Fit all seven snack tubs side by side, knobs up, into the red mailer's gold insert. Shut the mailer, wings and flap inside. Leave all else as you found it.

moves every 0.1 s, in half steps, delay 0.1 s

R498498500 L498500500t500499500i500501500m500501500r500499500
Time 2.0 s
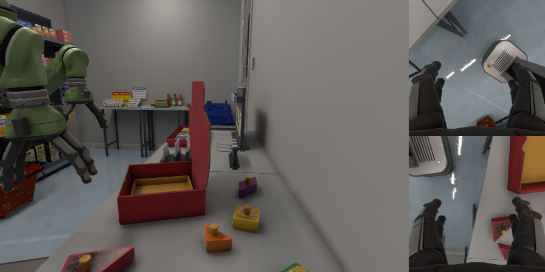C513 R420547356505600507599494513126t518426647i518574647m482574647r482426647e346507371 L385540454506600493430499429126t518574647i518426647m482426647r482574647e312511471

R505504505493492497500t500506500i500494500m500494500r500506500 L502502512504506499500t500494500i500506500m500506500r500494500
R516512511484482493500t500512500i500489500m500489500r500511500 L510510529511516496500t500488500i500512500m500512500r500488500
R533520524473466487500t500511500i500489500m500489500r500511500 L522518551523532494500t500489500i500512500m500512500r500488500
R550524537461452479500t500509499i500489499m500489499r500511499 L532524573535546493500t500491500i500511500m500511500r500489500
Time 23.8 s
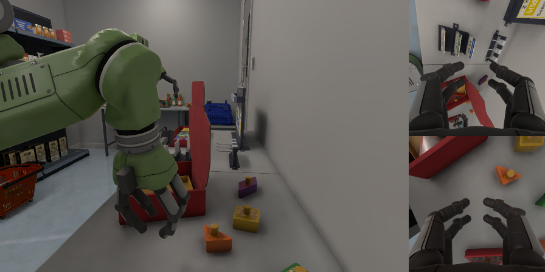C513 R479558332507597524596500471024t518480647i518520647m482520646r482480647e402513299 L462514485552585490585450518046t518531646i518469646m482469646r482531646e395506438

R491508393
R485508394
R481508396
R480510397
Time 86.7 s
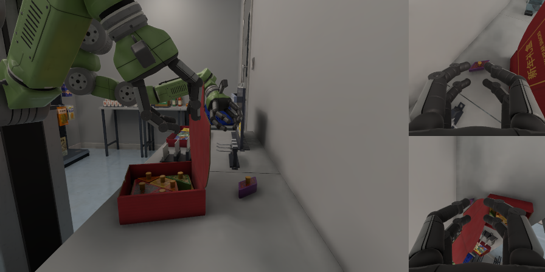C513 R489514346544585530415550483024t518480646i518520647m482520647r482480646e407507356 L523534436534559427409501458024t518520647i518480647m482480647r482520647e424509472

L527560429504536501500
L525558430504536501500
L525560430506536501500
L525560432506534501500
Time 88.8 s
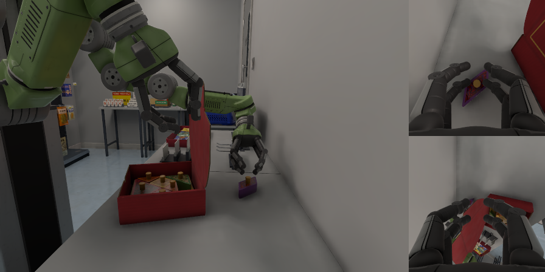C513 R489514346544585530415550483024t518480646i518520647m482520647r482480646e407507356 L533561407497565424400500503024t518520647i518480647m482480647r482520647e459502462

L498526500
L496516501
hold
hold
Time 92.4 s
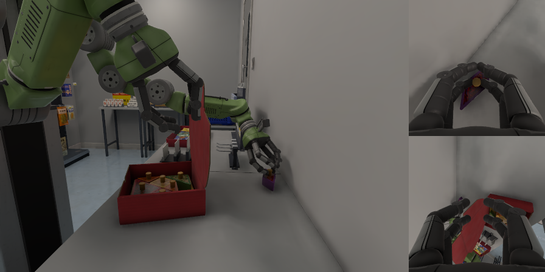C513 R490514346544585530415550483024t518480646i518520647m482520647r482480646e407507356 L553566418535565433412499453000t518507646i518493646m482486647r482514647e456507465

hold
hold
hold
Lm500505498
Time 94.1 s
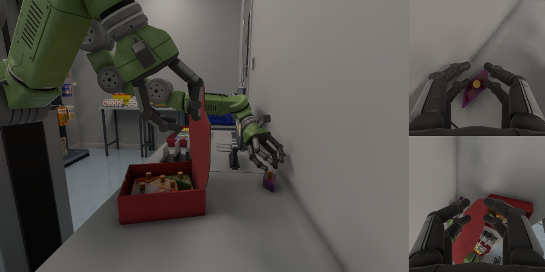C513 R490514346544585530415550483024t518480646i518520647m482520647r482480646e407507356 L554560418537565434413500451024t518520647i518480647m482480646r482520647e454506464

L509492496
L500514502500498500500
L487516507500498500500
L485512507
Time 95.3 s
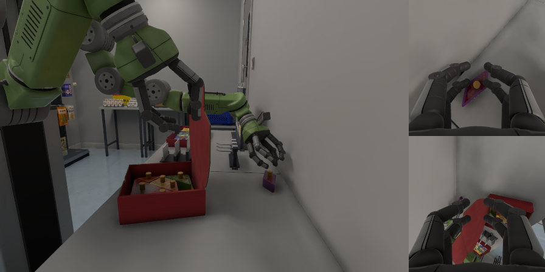C513 R489514346544585530415550483024t518480646i518520647m482520647r482480646e407507356 L554560418540565436415500447024t518520647i518480647m482480646r482520647e453507464

L498528500
L498516500
hold
hold
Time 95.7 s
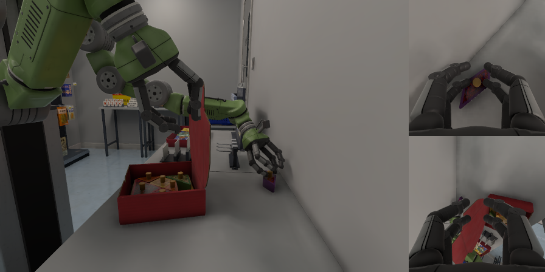C513 R490514346544585530415550483024t518480646i518520647m482520647r482480646e407507356 L554566418540565436415500447024t518520647i518480647m482480646r482520647e454508464

L496498501
Lt500496500i500504500m500502500r500497500
Lt500494500i500506500m500505500r500495500
Lt500494500
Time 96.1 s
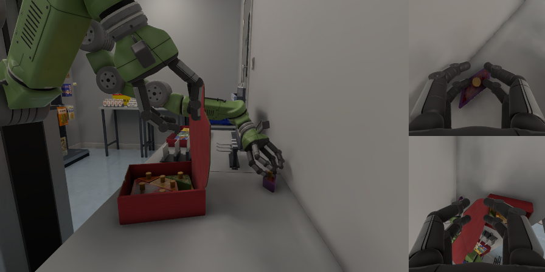C513 R489514346544585530415550483024t518480646i518520647m482520647r482480646e407507356 L554567418540565436415500447023t518519647i518481647m482480646r482520647e454508464

Lt500494500i500506500m500505500r500495500
Lt500494500i500506500m500505500r500495500
Lt500494500i500506500m500505500r500495500
Lt500494500i500506500m500500499r500500499
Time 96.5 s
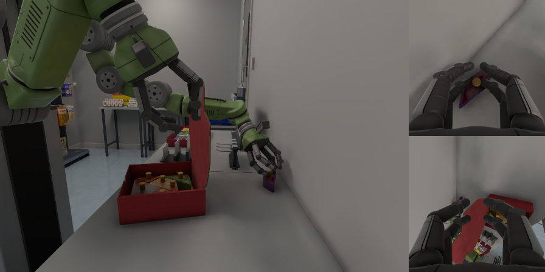C513 R489514346544585530415550483024t518480646i518520647m482520647r482480646e407507356 L554567418540565436415500447008t518511647i518488647m482485647r482515647e454508464

Lt500495499i500506499m500500499r500500499
L496496501i500505498m500506498r500493498
L489482498t500496497i500508496m500511497r500489497
L479468496t500498498i500504497m500507498r500493498
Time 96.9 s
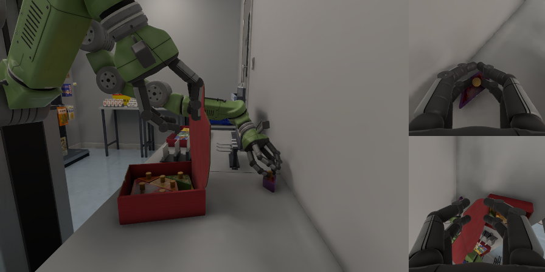C513 R490514346544585530415550483024t518480646i518520647m482520647r482480646e407507356 L554567418540565436415500447000t518506647i518493647m482485646r482515647e453508464

L451464489i500503498r500494498
L423472483500504500500m500506498r500494498
L408484480500516500500t500498499
L410494479500528500500
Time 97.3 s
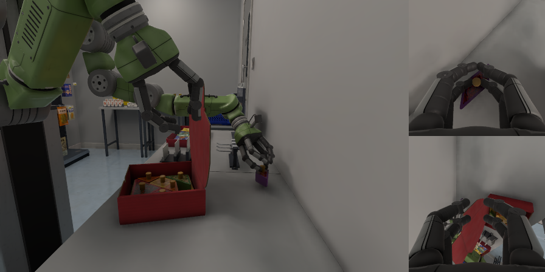C513 R490514346544585530415550483024t518480646i518520647m482520647r482480646e407507356 L545561416540566436415500448000t518506646i518493646m482486647r482514647e443511464

L421510481498534500500
R500500500 L432520485498534500500
L453528491498526500500
L475530495500518500500
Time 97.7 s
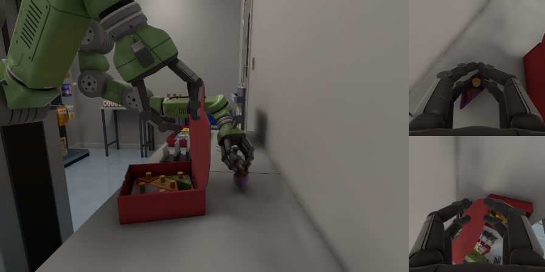C513 R489514346544585530415550483024t518480646i518520647m482520647r482480646e407507356 L528562412526565429406500466000t518506646i518493646m482486647r482514647e435514464

L489520498
hold
hold
hold
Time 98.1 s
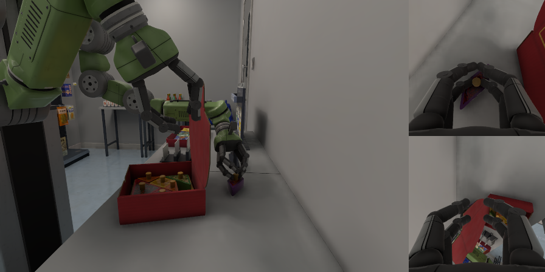C513 R489514346544585530415550483024t518480646i518520647m482520647r482480646e407507356 L524566412520565427404500474000t518506646i518493646m482486647r482514647e435515464

hold
Lt500500499i500502499m500505498r500495498
Lt500505500i500496500m500501499r500500499
Lt500511501i500489501m500496500r500505500
Lt500512501i500487501m500494500r500506500
Lm500494500r500506500
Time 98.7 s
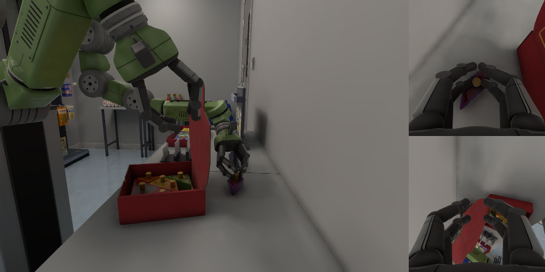C513 R489514346544585530415550483024t518480646i518520647m482520647r482480646e407507356 L524566412520565427404500474005t518511646i518490646m482485646r482515647e435515464

Lr500503500
Lm500499500
hold
L498490500
L498476500
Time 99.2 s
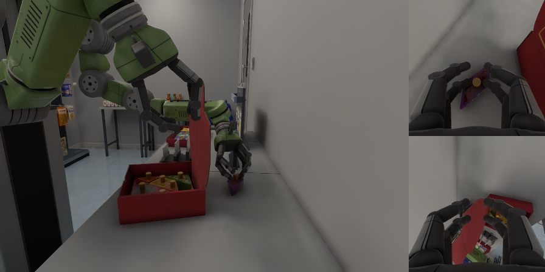C513 R489514346544585530415550483024t518480646i518520647m482520647r482480646e407507356 L524566412520565427404500474024t518520647i518480647m482480646r482520647e435515464

L501464506
L504458518
L503460516
L496472499498496500500
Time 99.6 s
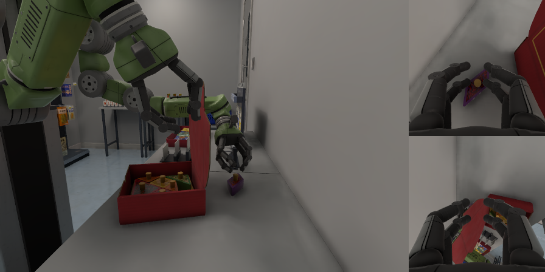C513 R489514346544585530415550483024t518480646i518520647m482520647r482480646e407507356 L525560413520565427404500474024t518520647i518480647m482480646r482520647e435513465

L491490487
L491512487500498502500
L495518493502498502500
hold
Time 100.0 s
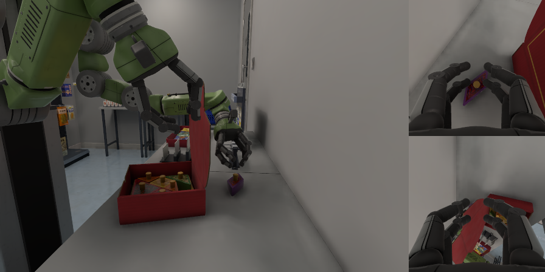C513 R489514346544585530415550483024t518480646i518520647m482520647r482480646e407507356 L524558412521565427404500472024t518520647i518480647m482480646r482520647e434513465

hold
hold
L500514502
L502528502
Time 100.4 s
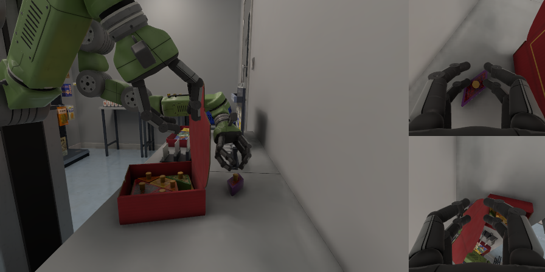C513 R489514346544585530415550483024t518480646i518520647m482520647r482480646e407507356 L524559412522566428404500471024t518520647i518480647m482480646r482520647e434513464

L500534502
L500528500
L498516500
hold
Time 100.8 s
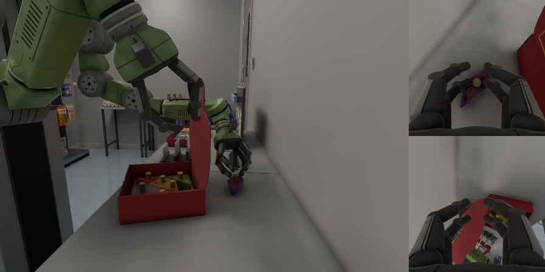C513 R489514346544585530415550483024t518480646i518520647m482520647r482480646e407507356 L525566412521566428404500471024t518520647i518480647m482480646r482520647e435515464

hold
hold
L498500500t500497500i500503500m500503500r500497500
Lt500495500i500505500m500505500r500495500
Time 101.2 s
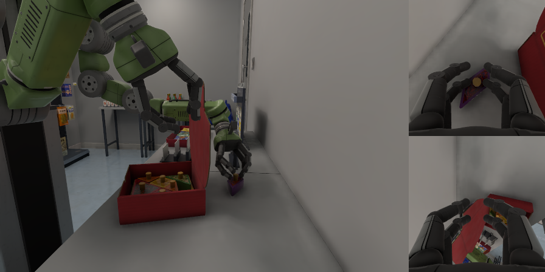C513 R489514346544585530415550483024t518480646i518520647m482520647r482480646e407507356 L524566412522566428404500471024t518520647i518480647m482480646r482520647e435515464

Lt500495500i500505500r500495500
Lt500495500i500506500m500505500r500495500
Lt500495500i500506500m500505500r500495500
Lt500495500i500506500m500502500r500494500
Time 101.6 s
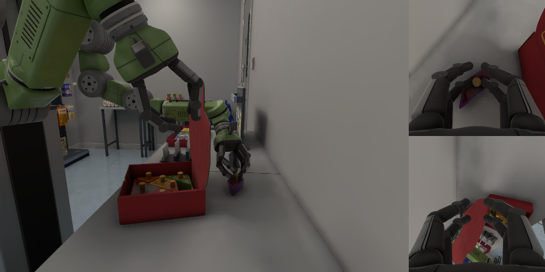C513 R489514346544585530415550483024t518480646i518520647m482520647r482480646e407507356 L525567412522566428404500471012t518514647i518486647m482485647r482515647e435515464

Lt500495500i500506500m500500499r500499500
Lt500495500i500506500m500500499r500500499
Lt500495500i500506500
Lt500499499i500502498m500503499r500495498
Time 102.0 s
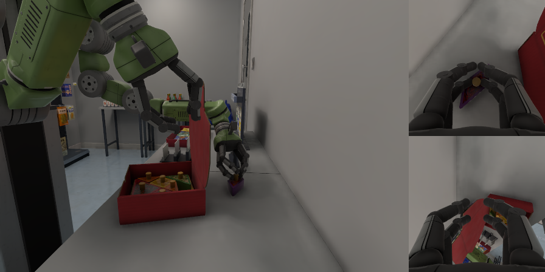C513 R489514346544585530415550483024t518480646i518520647m482520647r482480646e407507356 L524567412522566428404500471000t518508647i518493647m482484647r482515647e435515464

L500494502t500497498i500506497m500508498r500489497
L505482503t500498498i500504497m500506498r500491498
L515470505r500493498
L543470512
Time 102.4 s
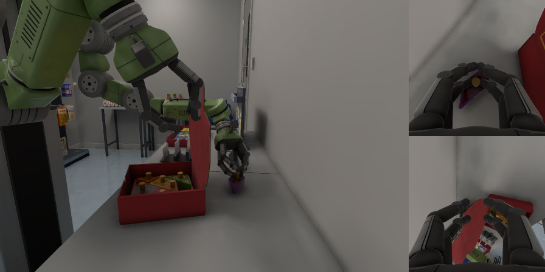C513 R489514346544585530415550483024t518480646i518520647m482520647r482480646e407507356 L525564412522566428404500471000t518507646i518494646m482485647r482512647e435515464

L571476518
L590484521500492500500
L592494522500482500500
L580504521500474500500
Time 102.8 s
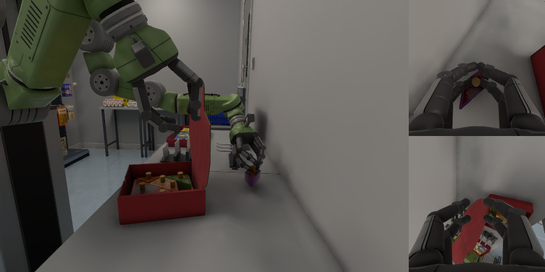C513 R490514346544585530415550483024t518480646i518520647m482520647r482480646e407508356 L541561415524566428405499468000t518507646i518494646m482485647r482512647e448509465

L563512518502472498500
L539524513502478498500
L520528506502484498500
L504520501
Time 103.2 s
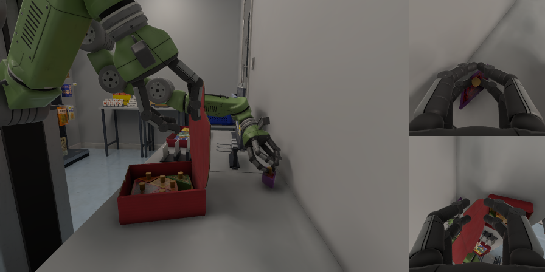C513 R489514346544585530415550483024t518480646i518520647m482520647r482480646e407507356 L553564419535566433412499453000t518507646i518494646m482485647r482512647e456505465

L500506500
hold
hold
hold
Lt500502500i500499499m500503499r500497498
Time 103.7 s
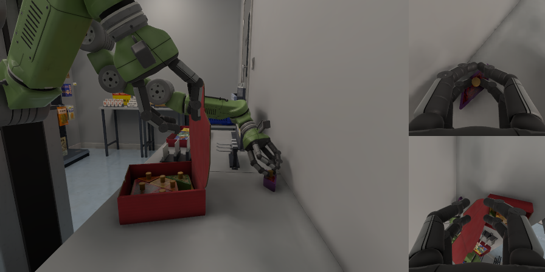C513 R489514346544585530415550483024t518480646i518520647m482520647r482480646e407507356 L554566419537566434413500451000t518507646i518494646m482485647r482512647e456507464

Lt500508500i500492500m500499499r500503499
Lt500512501i500487501m500496500r500507500
Lt500511501i500488501m500495500r500507500
Li500492501r500506500
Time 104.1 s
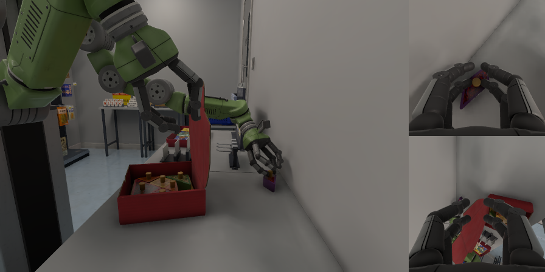C513 R489514346544585530415550483024t518480646i518520647m482520647r482480646e407507356 L554566419537566434413500451010t518514646i518488646m482484646r482515646e456507464

Lt500502500r500503500
Lr500501500
L498496500
L498484500
L498470500498500500500
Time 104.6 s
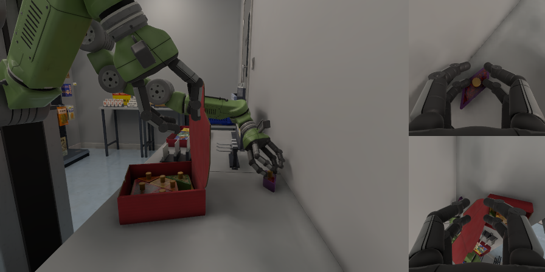C513 R489514346544585530415550483024t518480646i518520647m482520647r482480646e407507356 L554566419537566434413500451024t518520647i518481647m482480647r482520647e456506464

L496458501495498497500
L496452499493496495500
L500466492498494498500
L506488489502494502500
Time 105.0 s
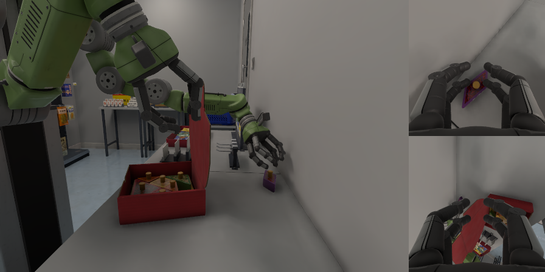C513 R489514346544585530415550483024t518480646i518520647m482520647r482480646e407507356 L554559419539563433414500450024t518520647i518480647m482480647r482520647e453506465

L499508496505496503500
L492516510
hold
L495502505
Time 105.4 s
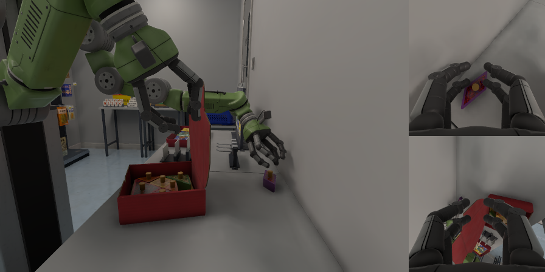C513 R490514346544585530415550483024t518480646i518520647m482520647r482480646e407507356 L554559418540565436415500447024t518520647i518480647m482480647r482520647e453506464

hold
hold
L500512502
L500526502
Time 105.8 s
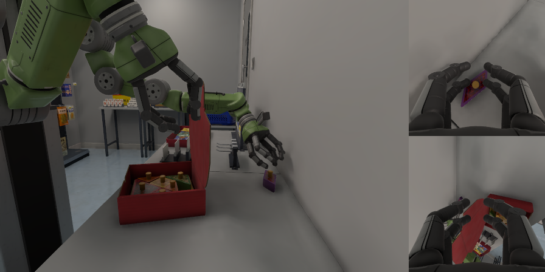C513 R489514346544585530415550483024t518480646i518520647m482520647r482480646e407507356 L554559419540565436415500447024t518520647i518480647m482480647r482520647e452506464

L498534502
L498528502
L498516502
L498504500
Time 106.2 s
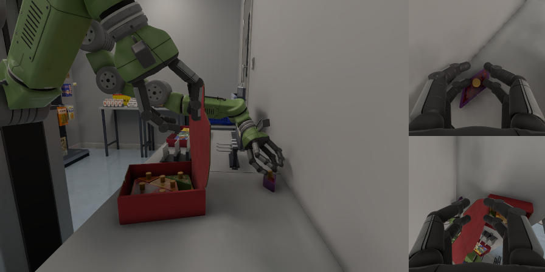C513 R490514346544585530415550483024t518480646i518520647m482520647r482480646e407507356 L554566419540565436415500447024t518520647i518480647m482480647r482520647e454508464

hold
hold
Lt500497500i500503500m500503500r500497500
Lt500495500i500505500m500505500r500495500
Lt500495500i500505500
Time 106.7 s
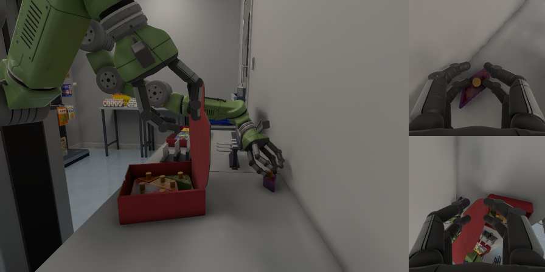C513 R489514346544585530415550483024t518480646i518520647m482520647r482480646e407507356 L554566419540565436415500447023t518520647i518480647m482480647r482520647e454508464

Lt500495500i500505500m500505500r500495500
Lt500495500i500505500m500505500r500495500
Lt500495500i500505500m500505500r500495500
Lt500495500i500505500m500500499r500500499
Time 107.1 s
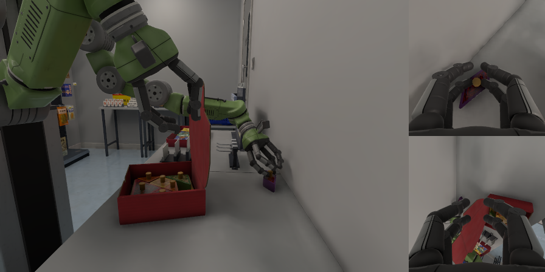C513 R489514346544585530415550483024t518480646i518520647m482520647r482480646e407507356 L554566419540565436415500447010t518513647i518487647m482485647r482515647e454508464

Lt500495500i500505500m500500499r500500499
Lt500495500i500506500
Lt500499499i500502499m500502499r500498499
Lt500497498i500506497m500508498r500492498
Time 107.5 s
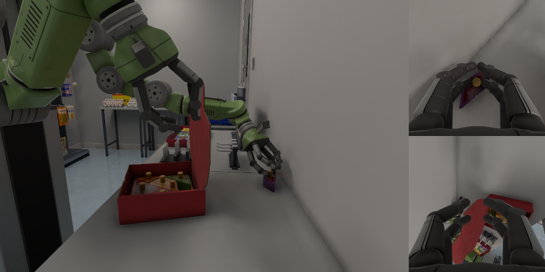C513 R489514346544585530415550483024t518480646i518520647m482520647r482480646e407507356 L554566419540565436415500447000t518506647i518492647m482484647r482516647e454508464

Lt500496497i500507496m500509497r500490497
Lm500509497
Lt500498499i500503498m500505498r500495498
Li500503499
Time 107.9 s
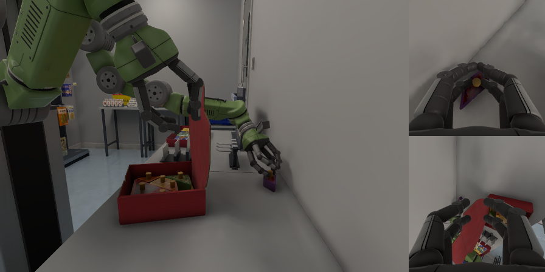C513 R489514346544585530415550483024t518480646i518520647m482520647r482480646e407507356 L554567419540565436415500447000t518506646i518494646m482486646r482514646e454508464

hold
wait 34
L496494501
L489480498
L477468496
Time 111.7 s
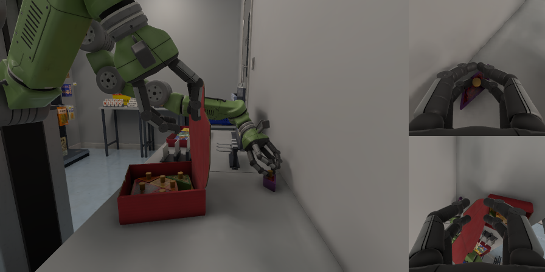C513 R490514346544585530415550483024t518480646i518520647m482520647r482480646e407507356 L554566419540565436415500447000t518506646i518493646m482486646r482514646e454508464

L449464488
L421472481500504500500
L408486480500516500500
L412496479500530500500
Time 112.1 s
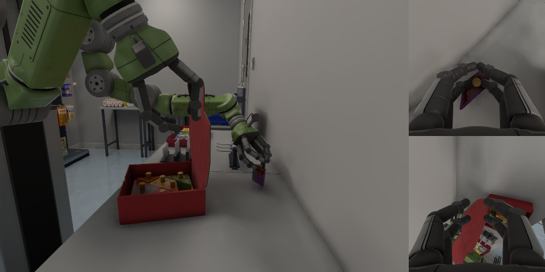C513 R489514346544585530415550483024t518480646i518520647m482520647r482480646e407507356 L542560416539565435414500449000t518506646i518493646m482486646r482514646e443511464

L421510481500536500500
L431518483500536500500
L453528489498526502500
L475530495498516502500
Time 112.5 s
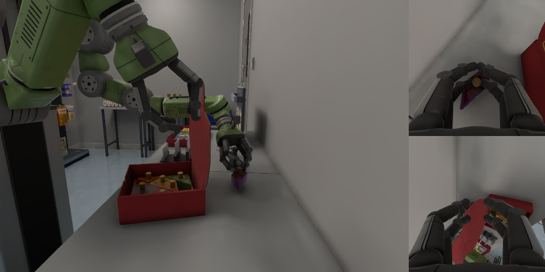C513 R489514346544585530415550483024t518480646i518520647m482520647r482480646e407507355 L528562412525566429406501467000t518506646i518493646m482486646r482514646e435514464

L489520498500508500500
L496506501
L498498500500502500500
Lm500505499
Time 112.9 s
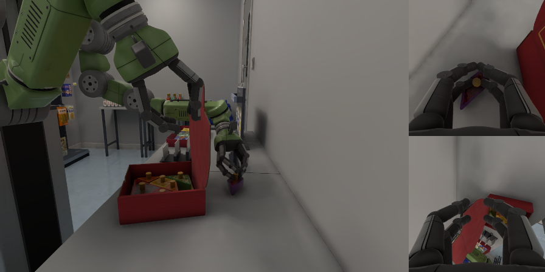C513 R489514346544585530415550483024t518480646i518520647m482520647r482480646e407507356 L524566412520566427403500474000t518506646i518493646m482486646r482514646e435515464

hold
hold
hold
Lm500505498
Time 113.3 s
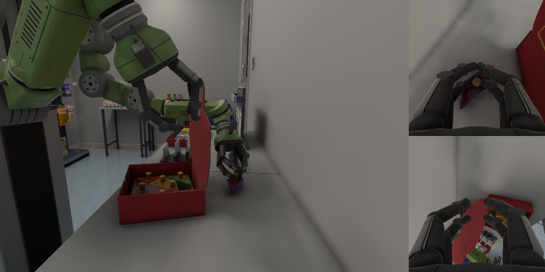C513 R489514346544585530415550483024t518480646i518520647m482520647r482480646e407507356 L524566412519566427403500475000t518506646i518493646m482486647r482514646e436514464

hold
hold
Lt500502500i500499499m500502499r500498499
Lt500509501i500492500m500498500r500502500
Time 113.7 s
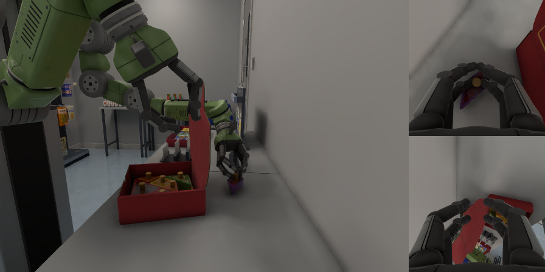C513 R489514346544585530415550483024t518480646i518520647m482520647r482480646e407507356 L524566412519566427403500475000t518506646i518493646m482486646r482514646e436514464

Lt500513501i500487501m500495500r500505500
Li500488501m500494500r500506500
hold
Lm500498500r500502500
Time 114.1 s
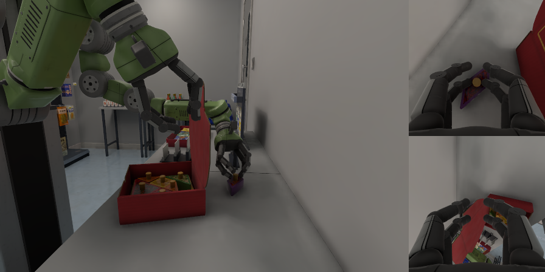C513 R489514346544585530415550483024t518480646i518520647m482520647r482480646e407507356 L524566412519566427403500475021t518519647i518482647m482481646r482519646e436514464

hold
L498498500
L498486500
L498470500
L498454500496498499500
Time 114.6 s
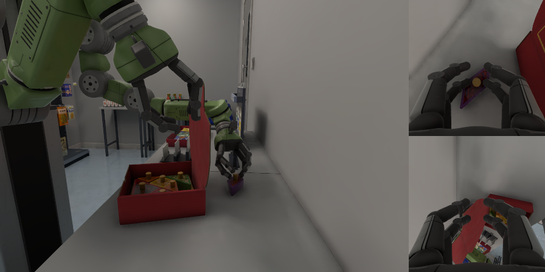C513 R489514346544585530415550483024t518480646i518520647m482520647r482480646e407507356 L524565411519566427403500475024t518520647i518480647m482480647r482520646e436514464

L498448498491496498500
L498468490494496499500
L499494486502496500500
L500512498504496501500
